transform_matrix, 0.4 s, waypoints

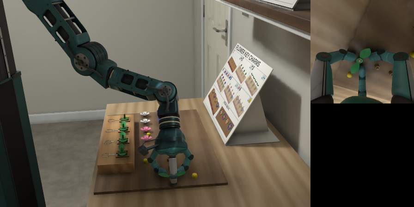R 538 -144 11, 0 0 -100, -26 97 0, 35, tips 0 -26 136, 22 13 136, -22 13 137. Base. Camera 707 -1031 592, -21 91 -36, 98 21 -5
matrix: -0.966 -0.260 0.003 0.538 -0.260 0.966 0.001 -0.144 -0.004 0.000 -1.000 0.011; gripper: 0.035; thumb: 0.000 -0.026 0.136; index: 0.022 0.013 0.136; middle: -0.022 0.013 0.137
base: 0.000 0.000 0.000

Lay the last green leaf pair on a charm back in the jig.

matrix: -0.965 -0.262 0.003 0.538 -0.262 0.965 0.001 -0.144 -0.003 0.000 -1.000 0.011; gripper: 0.024; thumb: 0.000 -0.021 0.136; index: 0.017 0.009 0.137; middle: -0.016 0.009 0.137
base: 0.000 0.000 0.001
